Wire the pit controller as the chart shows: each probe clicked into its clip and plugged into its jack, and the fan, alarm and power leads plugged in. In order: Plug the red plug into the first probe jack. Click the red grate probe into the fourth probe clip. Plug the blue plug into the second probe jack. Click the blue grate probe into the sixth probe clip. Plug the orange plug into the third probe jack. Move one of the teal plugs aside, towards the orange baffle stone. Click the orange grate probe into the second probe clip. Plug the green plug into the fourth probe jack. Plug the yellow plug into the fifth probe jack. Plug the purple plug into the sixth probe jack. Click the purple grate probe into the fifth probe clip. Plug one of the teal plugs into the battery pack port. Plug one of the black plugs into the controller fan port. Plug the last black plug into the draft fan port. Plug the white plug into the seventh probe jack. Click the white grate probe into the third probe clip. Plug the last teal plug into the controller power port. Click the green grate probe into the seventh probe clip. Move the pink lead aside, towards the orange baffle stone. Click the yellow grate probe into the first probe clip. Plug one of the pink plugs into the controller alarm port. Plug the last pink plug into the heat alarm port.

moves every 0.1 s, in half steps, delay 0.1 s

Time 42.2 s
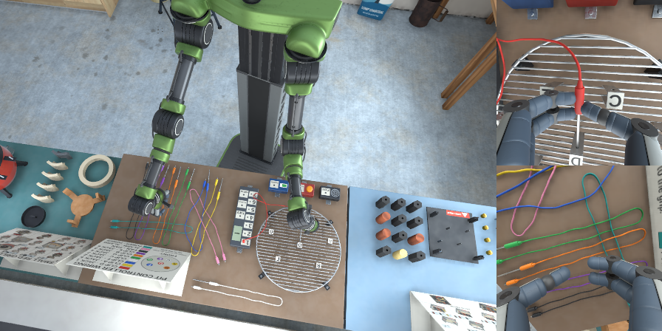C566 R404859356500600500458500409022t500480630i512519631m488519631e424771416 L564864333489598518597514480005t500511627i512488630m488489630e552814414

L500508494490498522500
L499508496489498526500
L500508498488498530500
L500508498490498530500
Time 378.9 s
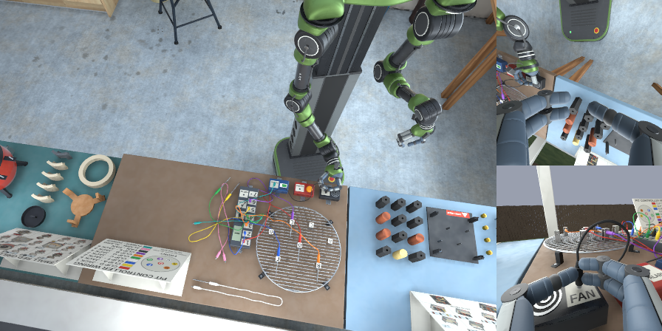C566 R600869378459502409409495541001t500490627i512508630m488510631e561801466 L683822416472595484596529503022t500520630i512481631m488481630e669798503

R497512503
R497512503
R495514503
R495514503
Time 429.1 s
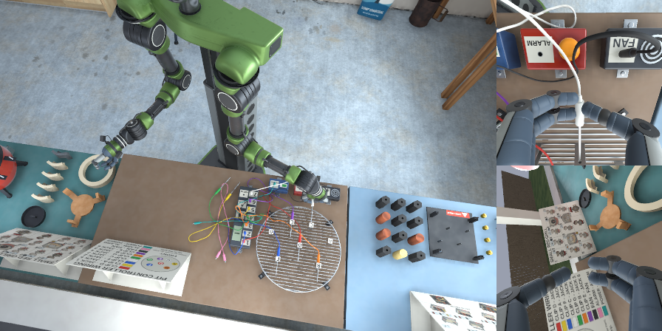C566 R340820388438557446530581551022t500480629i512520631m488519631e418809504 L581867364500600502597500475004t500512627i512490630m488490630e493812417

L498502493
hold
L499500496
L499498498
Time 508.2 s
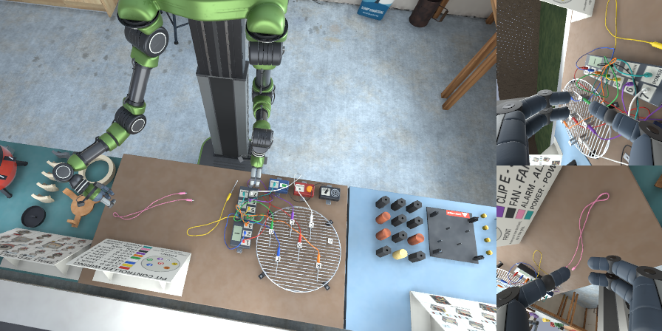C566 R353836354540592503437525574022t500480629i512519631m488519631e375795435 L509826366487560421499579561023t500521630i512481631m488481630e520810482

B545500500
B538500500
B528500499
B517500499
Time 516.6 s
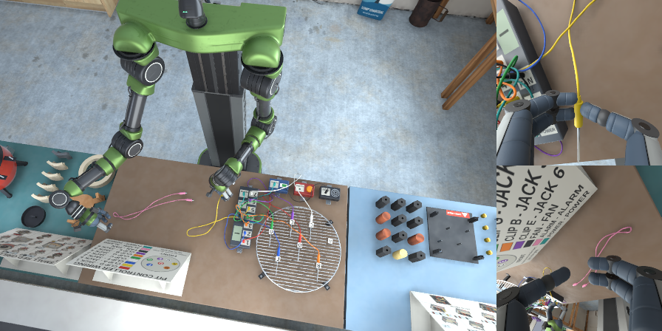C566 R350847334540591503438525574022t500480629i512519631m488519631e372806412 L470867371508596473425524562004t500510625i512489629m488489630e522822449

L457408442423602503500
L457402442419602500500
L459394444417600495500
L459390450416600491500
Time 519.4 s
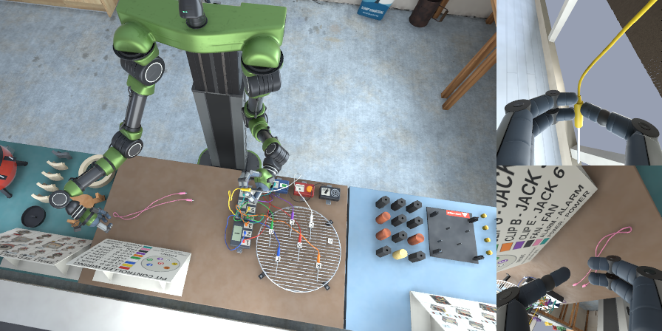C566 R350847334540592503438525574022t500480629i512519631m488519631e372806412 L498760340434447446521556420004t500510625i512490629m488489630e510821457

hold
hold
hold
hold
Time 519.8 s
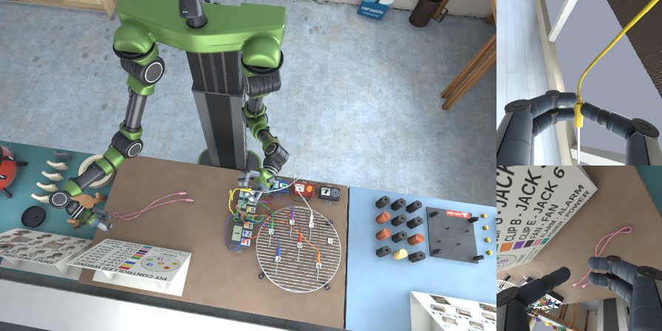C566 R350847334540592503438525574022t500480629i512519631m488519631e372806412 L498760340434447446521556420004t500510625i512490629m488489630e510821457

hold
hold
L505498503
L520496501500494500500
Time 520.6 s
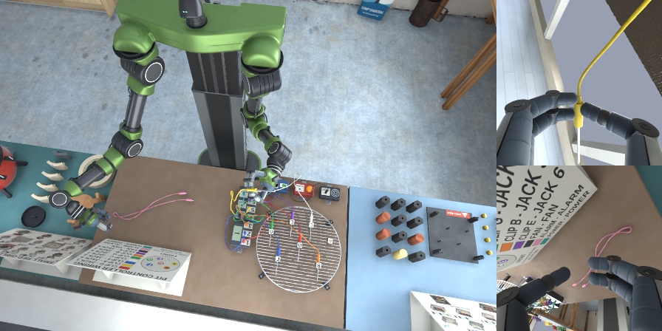C566 R350847334540591503438525574022t500480629i512519631m488519631e372806412 L505760340437448442527555421004t500510625i512490629m488489630e509821457

L617522495503466480500
L615532496508464475500
L612542498511464472500
L605552500516466469500
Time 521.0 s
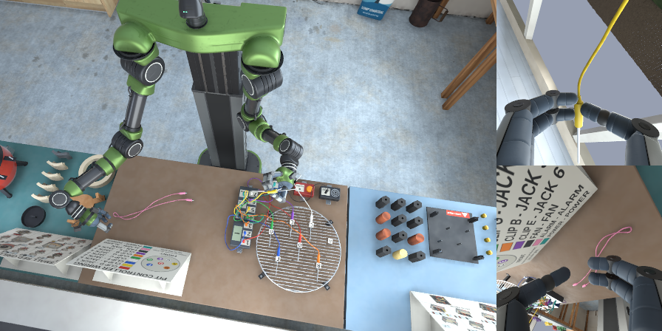C566 R350847334540591503438525574022t500480629i512519631m488519631e372806412 L524764338443456430547552429004t500510625i512490629m488489630e506821453

L601558501521468468500
L596562504523470467500
L594566505527472466500
L591570509529474466500
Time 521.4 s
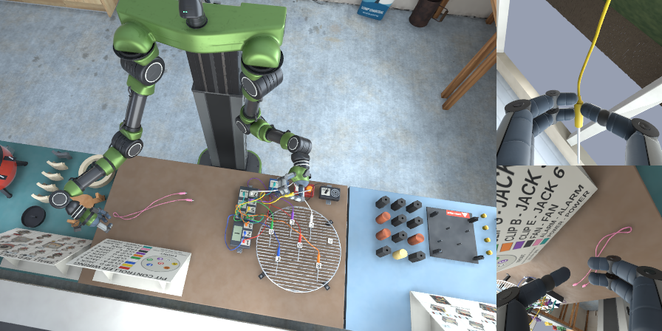C566 R350847334540591503438525574022t500480629i512519631m488519631e372806412 L540774338451474417568549445004t500510625i512490629m488489630e504822450

L588572510531476467500
L585574514533476469500
L585574516533478469500
L582576519537480470500
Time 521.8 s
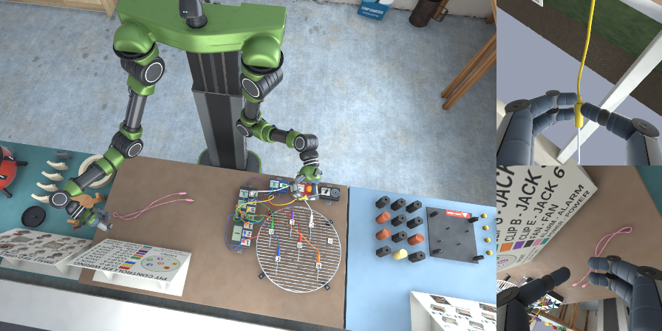C566 R350847334540592503438525574022t500480629i512519631m488519631e372806412 L554786339460498408582543463004t500510625i512490629m488489630e505822447

L579578520539482471500
L578578524539484471500
L576580524540486471500
L576580526542488472500
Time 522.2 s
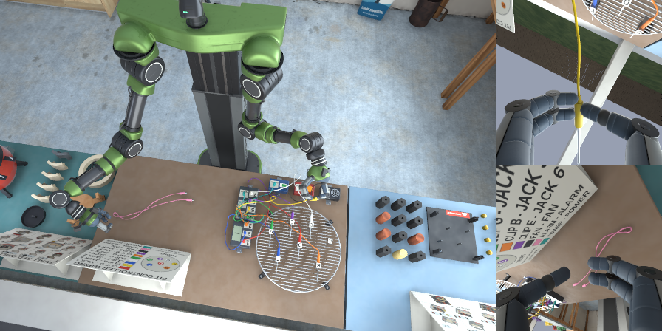C566 R350847334540592503438525574022t500480629i512519631m488519631e372806412 L567799343470523407592535479004t500510625i512490629m488489630e507823444

L572578525542490474500
L568576524542492474500
L562572522541494477500
L551558519534496482500
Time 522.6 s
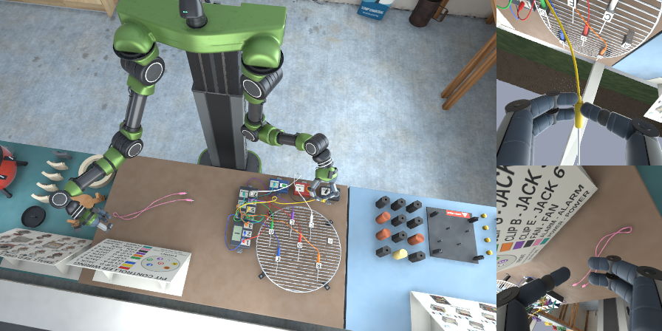C566 R350847334540592503438525574022t500480629i512519631m488519631e372806412 L578813346480548414597524491004t500510626i512490629m488489630e511823441

L536542513526498486500
L520524509
L511510505
hold
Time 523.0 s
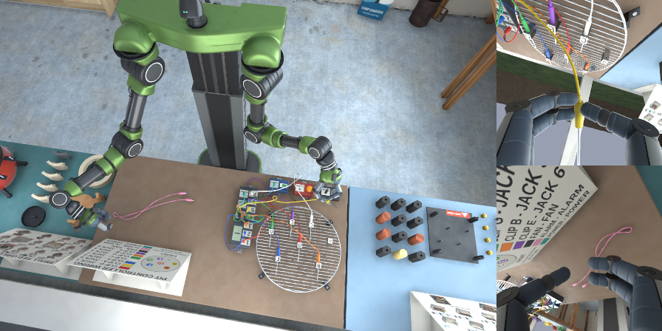C566 R350847334540592503438525574022t500480629i512519631m488519631e372806412 L584820348485560422598518495004t500510626i512490629m488489630e514823439

L501500502
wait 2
L509510504507500498500
L519524505514500493500
L531542506524502488500
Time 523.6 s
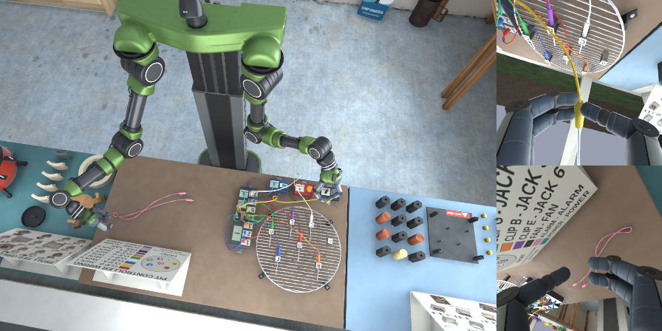C566 R350847334540592503438525574022t500480629i512519631m488519631e372806412 L584820349485561422598518495004t500510626i512490629m488489630e514823438

L540554504533502486500
L543562503537504483500
L543568501540506481500
L540568498542508482500
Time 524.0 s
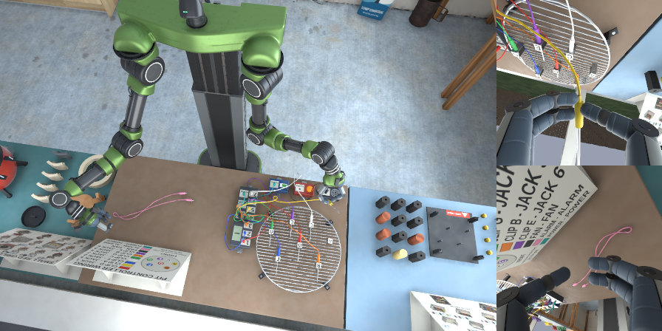C566 R350847334540592503438525574022t500480629i512519631m488519631e372806412 L590829349489574433599511497004t500510626i512490629m488489630e518823436

L536568495541510484500
L533566492543512486500
L529568493543512486500
L523566491542512488500
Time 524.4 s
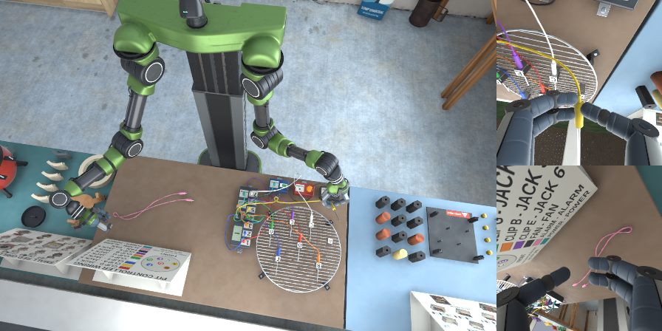C566 R350847334540592503438525574022t500480629i512519631m488519631e372806412 L596840349493588452600504493004t500510626i512490629m488489630e523823431

L520566495542512488500
L515564498542512490500
L514562502542512490500
L510556502542514490500
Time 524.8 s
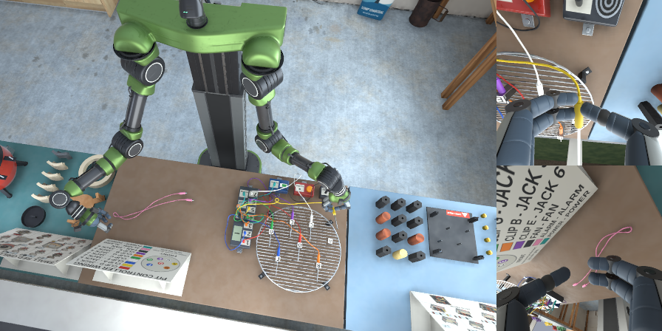C566 R350847334540592503438525574022t500480629i512519631m488519631e372806412 L600852348496597475599500486004t500510626i512490629m488489630e528822425

L509550506539512492500
L506538508533510494500
L504528507524506496500
hold
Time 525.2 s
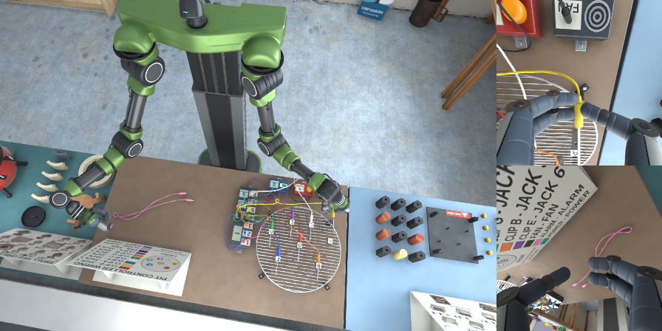C566 R350847334540592503438525574022t500480629i512519631m488519631e372806412 L601860349499600495598500480004t500510626i512490629m488489630e530820420

hold
hold
hold
L500500502
hold
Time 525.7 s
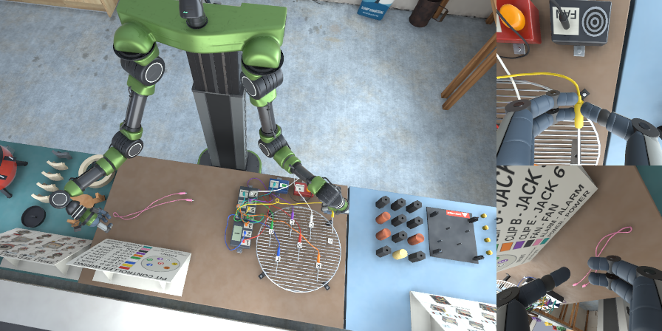C566 R350847334540592503438525574022t500480629i512519631m488519631e372806412 L602862350501600503598500478004t500510626i512490629m488489630e531820419

hold
L498500501
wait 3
L500506500500502500500
L500512498
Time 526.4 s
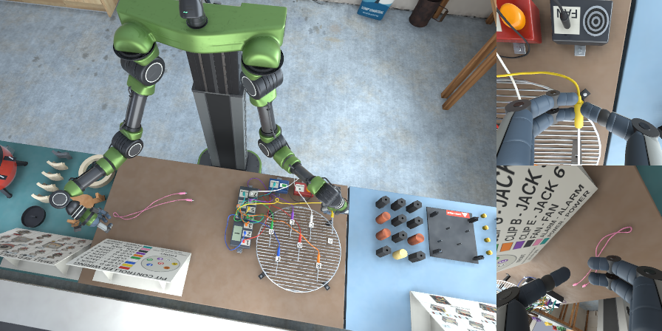C566 R350847334540592503438525574022t500480629i512519631m488519631e372806412 L601863350501600503598500478004t500510626i512490629m488489630e531820419

L499522496502504500500
L498526493500506500500
L498524493
L499518498500504502500
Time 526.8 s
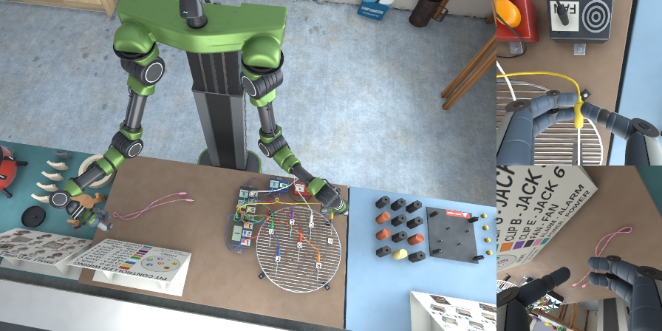C566 R350847334540592503438525574022t500480629i512519631m488519631e372806412 L601865349501600504597500476004t500510626i512490629m488489630e531820419

L500510498
hold
hold
L500500502
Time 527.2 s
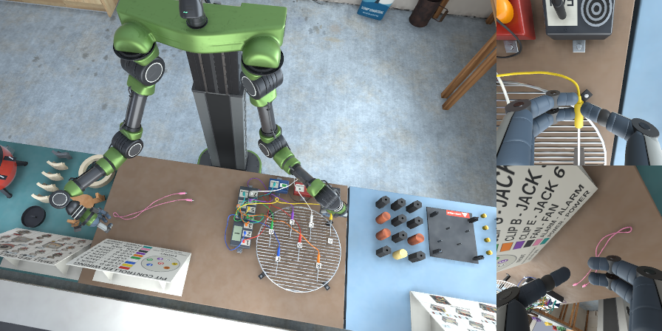C566 R350847334540592503438525574022t500480629i512519631m488519631e372806412 L601868348500600504597501475004t500510626i512490629m488489630e531820418

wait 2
L499496498505500497500
L498494493507500496500
L499494489
L499496489504500499500
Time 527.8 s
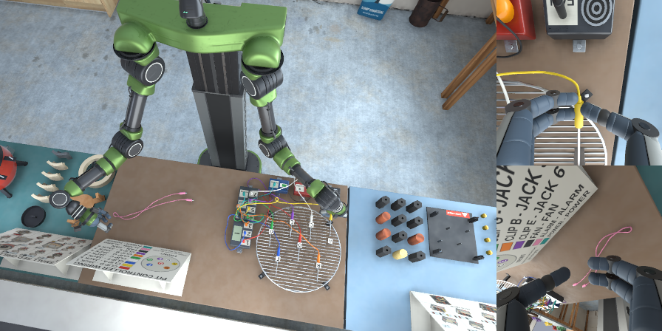C566 R350847334540592503438525574022t500480629i512519631m488519631e372806412 L601868348501600505597501475004t500510626i512490629m488489630e531820418

L499498489
L498500491
L498502493
L500502494
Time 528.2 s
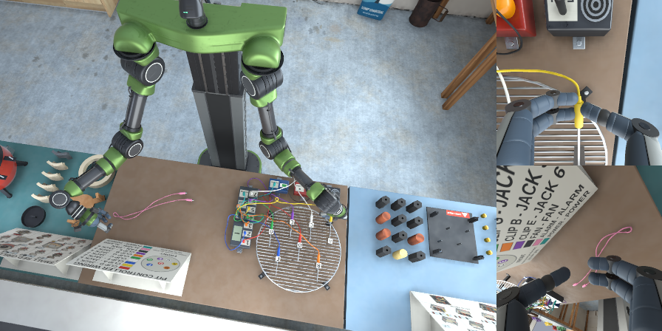C566 R350847334540592503438525574022t500480629i512519631m488519631e372806412 L601868346501600507597501475004t500510626i512490629m488489630e532819416

L500500494
hold
L499498498
hold
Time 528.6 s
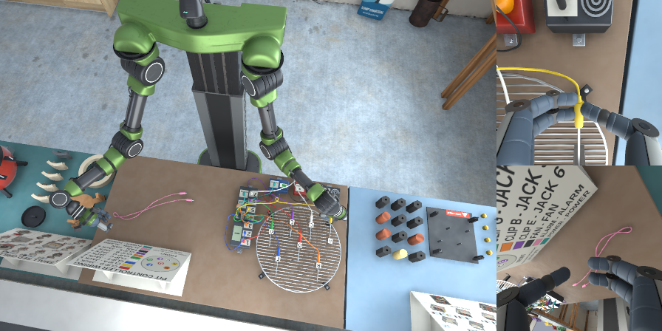C566 R350847334540592503438525574022t500480629i512519631m488519631e372806412 L601868345501600507597501475004t500510626i512490629m488489630e532819415

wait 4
L501498502
hold
hold
L500498500
L499498496
L500498494
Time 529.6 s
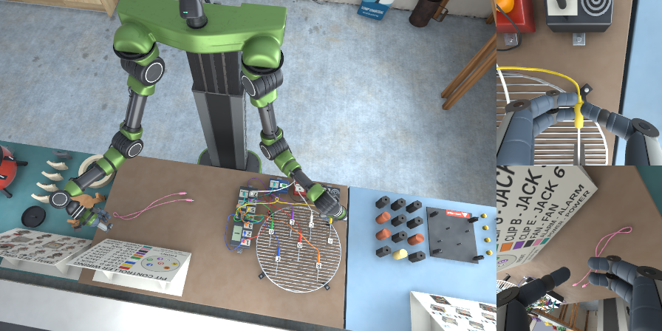C566 R350847334540592503438525574022t500480629i512519631m488519631e372806412 L600868344501600507597501475004t500510626i512490629m488489630e532819415

L499498489
L499498489
L497498487
L497498487
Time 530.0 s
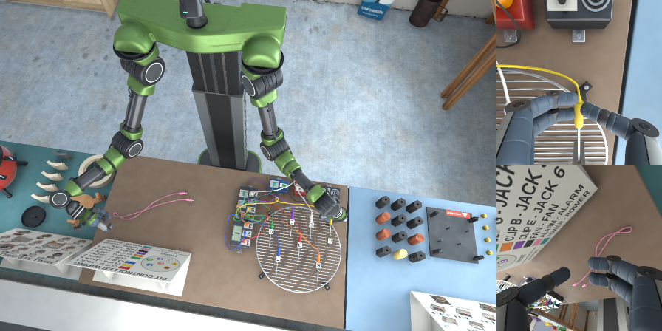C566 R350847334540592503438525574022t500480629i512519631m488519631e372806412 L600868342501600507597501475004t500510626i512490629m488489630e533819413

L497498487
L497498487
L497498487
L497498487
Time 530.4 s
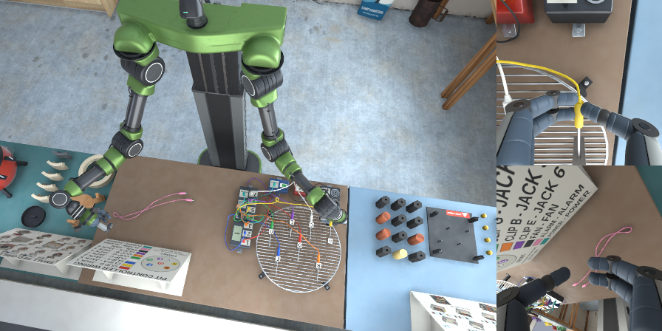C566 R350847334540592503438525574022t500480629i512519631m488519631e372806412 L600868340501600507597501475004t500510626i512490629m488489630e533818412

L497498487
L497498487
L497498489
L497498487t500492496i500508496m500509496
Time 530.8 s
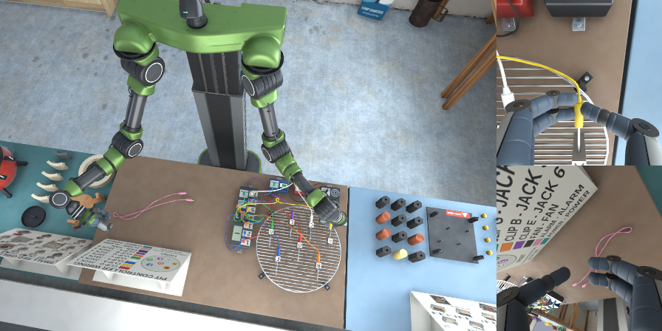C566 R350847334540592503438525574022t500480629i512519631m488519631e372806412 L599867338501600507597501475002t500509625i512491629m488490629e534817410

L497498487
L498498483
L498498483i500509495m500509495
L498498485
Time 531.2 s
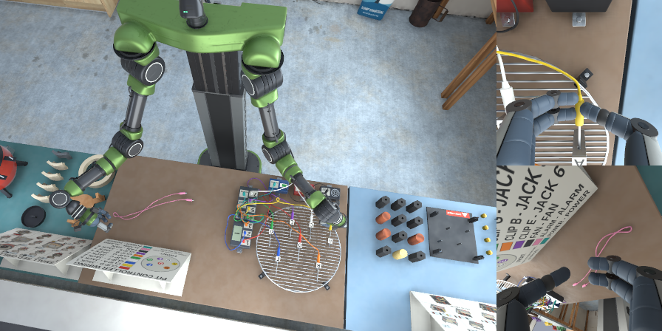C566 R350847334540592503438525574022t500480629i512519631m488519631e372806412 L599867336501600507597501475002t500510626i512490630m488490630e535817409

L496498483
L495498480
L496498476
L496498476
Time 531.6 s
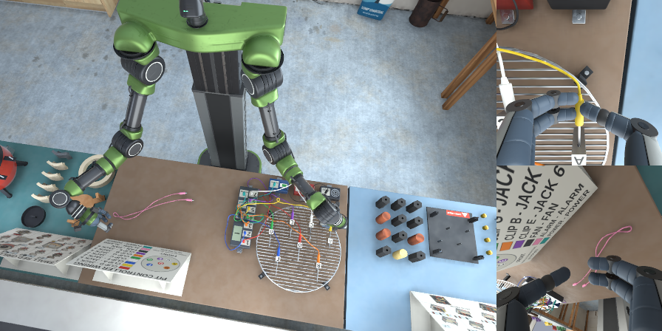C566 R350846334540592503438525574022t500480629i512519631m488519631e372806412 L599867335501600508597501475002t500510626i512490630m488490630e535816407

L497498479
L496498483
L497498481
L496500483
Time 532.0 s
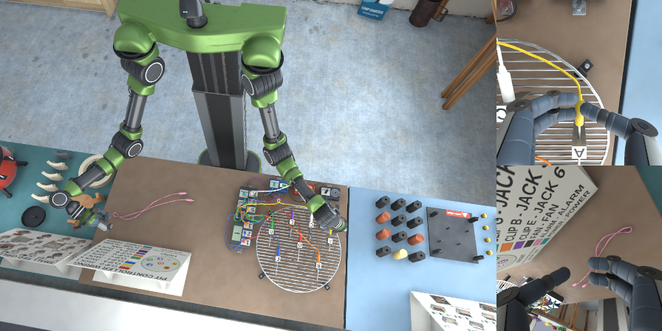C566 R350847334540592503438525574022t500480629i512519631m488519631e372806412 L598867331501600508597501475002t500510626i512490630m488490630e536815405

L497500481
L497500481
L495500478
L495500478
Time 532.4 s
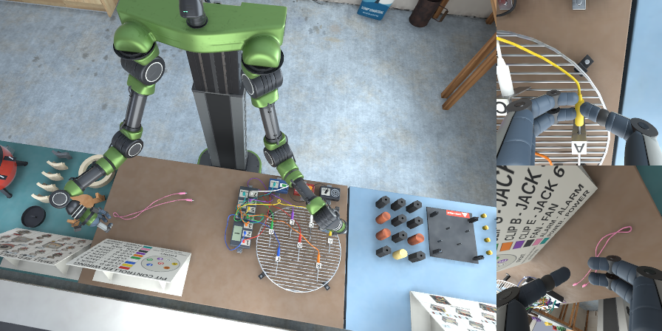C566 R350847334540592503438525574022t500480629i512519631m488519631e372806412 L598867329501600508597501475002t500509626i512490630m488490630e536814403

L497498481
L497498481
L497498481
hold
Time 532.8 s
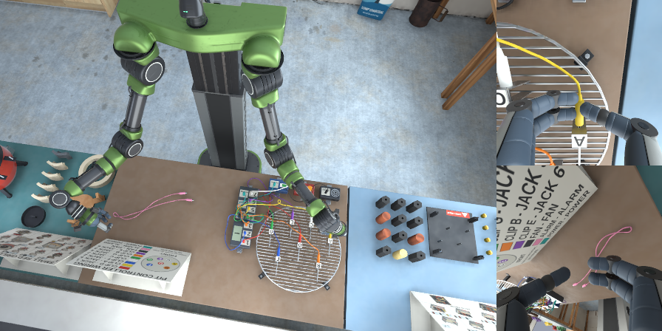C566 R350847334540592503438525574022t500480629i512519631m488519631e371806412 L598867326501600508597501475002t500510626i512490630m488490630e537814401

L499498489
hold
hold
hold
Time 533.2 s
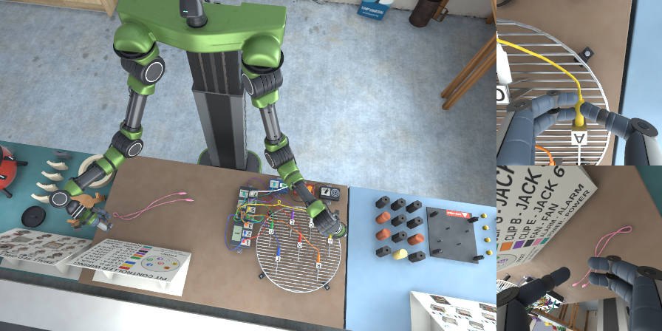C566 R350846334540592503438525574022t500480629i512519631m488519631e372806412 L597867326501600508597501475002t500509626i512490630m488490630e537813401

L499498496t500493496i500507496m500507496
L500498502500500500500t500498499i500503499m500502499
Lt500501500i500499500m500499500
Lt500502500i500498500m500498500
Lt500504500i500496500m500497500
L498498501t500505500i500495500m500496500
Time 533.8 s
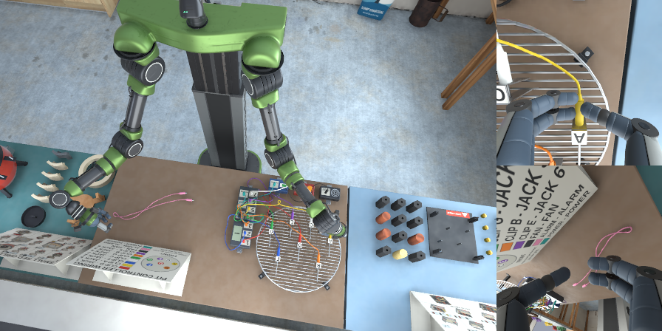C566 R350847334540592503438525574022t500480629i512519631m488519631e371806412 L597867326501600508597501475004t500511626i512490630m488489630e537813401

Lt500509502i500490500m500492500
Lt500506502i500489500
Lt500504502i500494500m500496500
R505502503492494506500 L501486504t500502502i500499501
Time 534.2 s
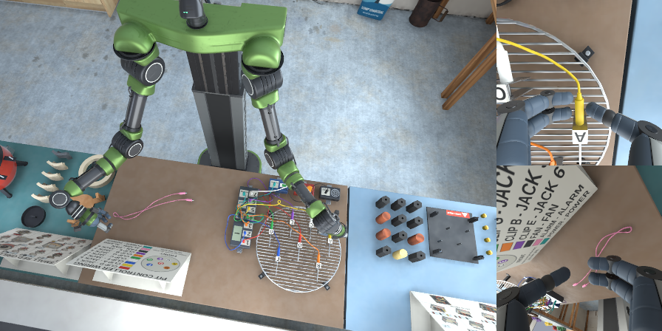C566 R350847334540592503438525574022t500480629i512519631m488519631e372806412 L597867325501600508597501475019t500518627i512482630m488482630e537813401

R515506506481482518500 L501466504
R530514512464462536500 L501442502499494506500
R547520518445442554500 L502424499493482519500
R560526524434426566500 L500416494488468538500
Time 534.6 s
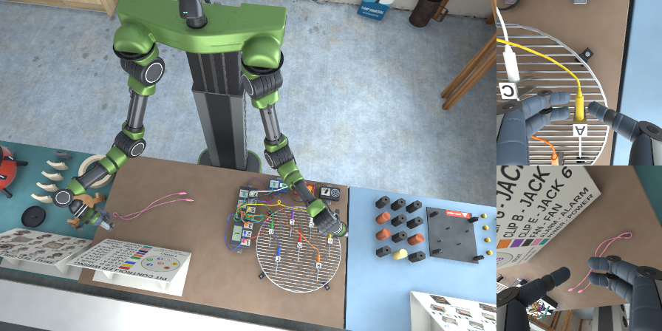C566 R351848334532595498430526566022t500480629i512519631m488519631e375809414 L597863326501600508597501476022t500520629i512481631m488481630e537813401

R567528530428416572500 L499418489481454557500
R570528532429410575500 L491416485478446571500
R572530535432406573500 L483410485474444578500
R573530535436400572500 L479410486476452570500
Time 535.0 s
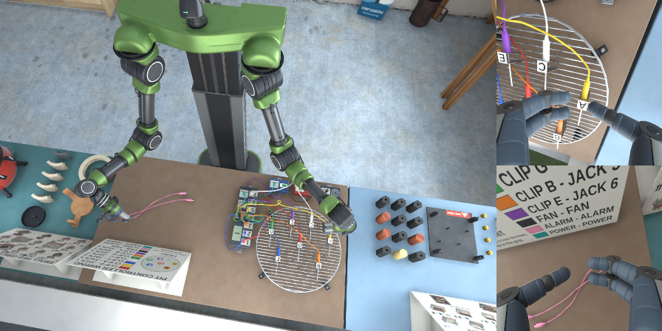C566 R360853338503595468403510521022t500480629i512519631m488519631e390818429 L596850324475597496597525496022t500520629i512481631m488481630e545809396

R573532537440396571500 L480424491480464555500
R575532538445394570500 L485446496486478538500
R577532538449390570500 L490468499
R579530539453388569500
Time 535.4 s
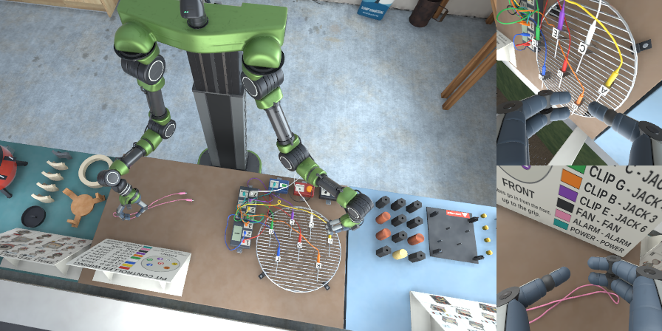C566 R372857342495576436410469470022t500480629i512519631m488519631e402823446 L593838321448582476582556511022t500520629i512481631m488481630e552805396

R579528537456384567500
R579526537459382564500
R579526537463380563500
R577524538465380563500
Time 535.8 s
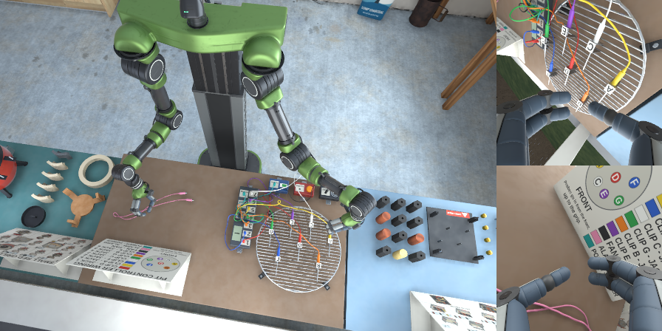C566 R385862348516559421460431440022t500480629i512519631m488519631e409823458 L592836321445579473580559512022t500520629i512481631m488481630e553805396

R575522538468380562500
R571518537470378562500
R569516536472378561500
R563514537474376561500
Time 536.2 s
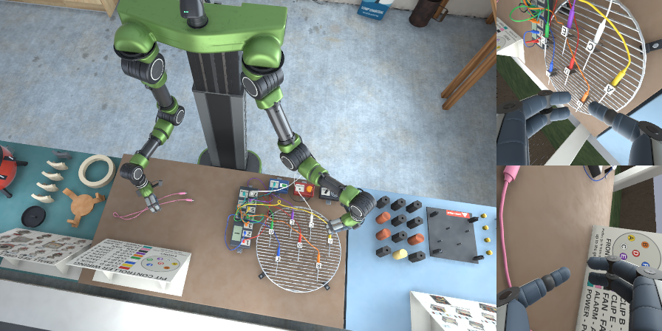C566 R398865354547555432526417451022t500480629i512519631m488519631e410823462 L592836321445579474580559512022t500520629i512481631m488481630e553805396

R561514536478376560500
R557514535480376561500
R553514534481376559500
R551514534483376560500
